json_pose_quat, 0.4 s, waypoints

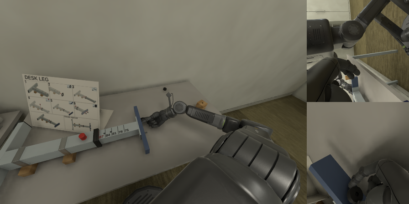R 406 -247 59, 34 94 0, 30 -11 -95, 4, tips 1 35 124, 29 63 125, 6 44 69, -10 42 62, -21 41 56. L 215 391 174, 49 -57 -66, 77 64 1, 81, tips 15 2 124, 23 -94 125, 6 -95 125, -10 -41 66, -22 -40 59. Base. Head -37 42. Camera 78 -50 579, 56 -45 -70, -61 -79 3
{"right": {"position": [0.406, -0.247, 0.059], "rotation": [0.668, -0.708, 0.008, -0.230], "gripper": 0.004, "thumb": [0.001, 0.035, 0.124], "index": [0.029, 0.063, 0.125], "middle": [0.006, 0.044, 0.069], "ring": [-0.010, 0.042, 0.062], "little": [-0.021, 0.041, 0.056]}, "left": {"position": [0.215, 0.391, 0.174], "rotation": [0.378, 0.386, 0.824, -0.171], "gripper": 0.081, "thumb": [0.015, 0.002, 0.124], "index": [0.023, -0.094, 0.125], "middle": [0.006, -0.095, 0.125], "ring": [-0.010, -0.041, 0.066], "little": [-0.022, -0.040, 0.059]}, "base": [0.000, 0.000, 0.000], "head": [-0.652, 0.739]}

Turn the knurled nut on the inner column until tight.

{"right": {"position": [0.406, -0.246, 0.059], "rotation": [0.672, -0.705, 0.002, -0.226], "gripper": 0.000, "thumb": [0.016, 0.039, 0.122], "index": [0.018, 0.057, 0.123]}, "left": {"gripper": 0.082, "index": [0.023, -0.095, 0.125], "middle": [0.006, -0.096, 0.125], "little": [-0.021, -0.040, 0.058]}, "base": [0.000, 0.000, 0.001]}
